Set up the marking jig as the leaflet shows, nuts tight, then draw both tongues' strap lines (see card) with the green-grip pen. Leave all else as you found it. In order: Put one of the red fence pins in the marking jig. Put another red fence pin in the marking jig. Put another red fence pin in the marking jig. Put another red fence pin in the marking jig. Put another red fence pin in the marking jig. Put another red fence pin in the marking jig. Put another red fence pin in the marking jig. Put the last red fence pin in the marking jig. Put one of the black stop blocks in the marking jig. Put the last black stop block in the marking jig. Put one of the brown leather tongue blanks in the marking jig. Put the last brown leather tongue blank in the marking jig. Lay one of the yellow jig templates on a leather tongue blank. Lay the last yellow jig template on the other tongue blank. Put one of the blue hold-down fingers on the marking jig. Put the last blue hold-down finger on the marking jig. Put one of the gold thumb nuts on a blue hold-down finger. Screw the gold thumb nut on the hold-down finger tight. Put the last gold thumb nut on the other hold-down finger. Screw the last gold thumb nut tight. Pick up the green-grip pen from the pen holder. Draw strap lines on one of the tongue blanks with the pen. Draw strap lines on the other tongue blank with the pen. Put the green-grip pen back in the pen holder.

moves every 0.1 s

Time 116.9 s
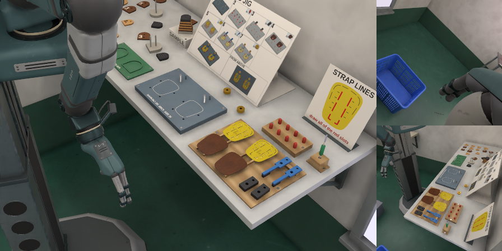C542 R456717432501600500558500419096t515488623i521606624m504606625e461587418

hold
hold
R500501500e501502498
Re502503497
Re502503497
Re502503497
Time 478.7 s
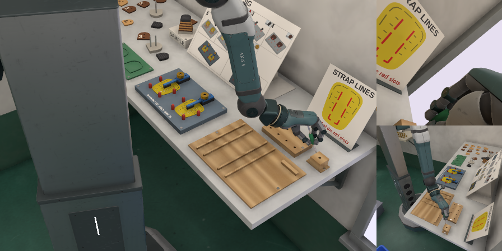C542 R592727484543590492590457505001t515538624i524552625m506557624e513610484

R506510499
R502505500
Rt499508497i499497499
Rt499506498i499498499m500494498
hold
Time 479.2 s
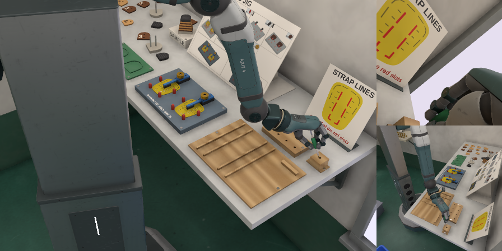C542 R594731483544590491590457506001t515538624i524552625m506557624e512614483

Rt499507498
hold
R500502500502501498500
R500505501504502497500
R501506501504502497500
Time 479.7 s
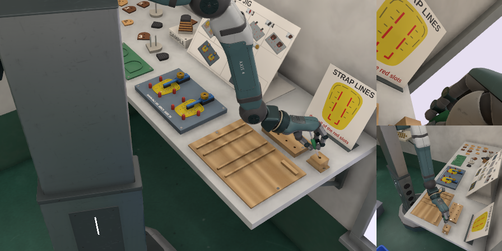C542 R594732483545589493589455503002t515537624i524552625m506557625e512616483

R503505500503502498500
R505506499502501499500
R506506499
R504506499
R502506499
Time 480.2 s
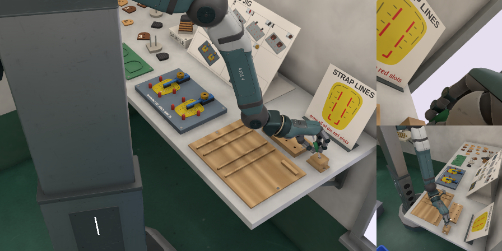C542 R597735483547588495588453500002t515537624i524552625m506557625e510622483

R502506500500500502500
R503504500501500503500
R502504500t500508497i499497499m500494497
Rt500507498
R500500500500500500500
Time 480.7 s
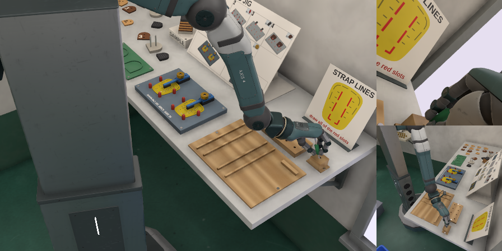C542 R598737483544589495590455500002t515538624i524552625m506557625e510623483

hold
Ri499498499
R501501500500500501500
R501502500500500502500t500506498m500496498
R501502500t500502499i500499500m500499499
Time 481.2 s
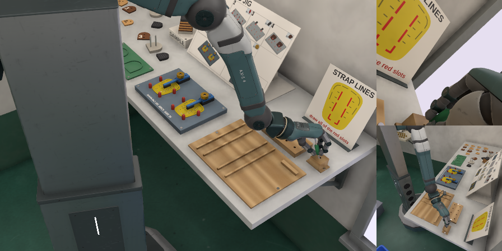C542 R598738483543590495590457500002t515538624i524553625m506557625e510623483

Rt500499500i500501500m500501500
Rt500496500i500503500m500503500
Rt500495500i500505500m500505500
Rt500487500i501516500m500513500
Rt500491500i500516500
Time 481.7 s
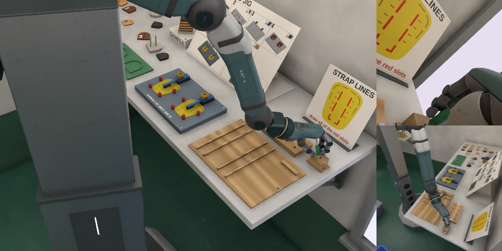C542 R598738483543590495590457500011t514533624i524557625m506561625e510624483

Ri500510500m500505500
hold
Rt501499500i500499500m501498500
R499499500t501494500i500505500m501505500
R497492500t500492500i500507500m500507500
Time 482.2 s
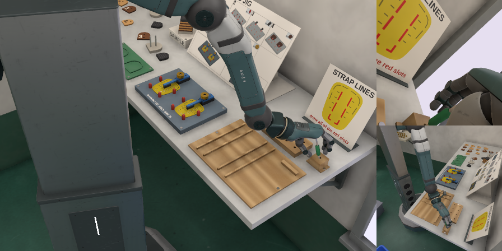C542 R597738483543590495590457500033t515523624i524571625m507571625e510624483

R495483501t500494500i500505500m500506500
R492471501t500496500i500503500m500503500
R488462502
R485455503501500500500
R481456503t500494500i500506500m500506500
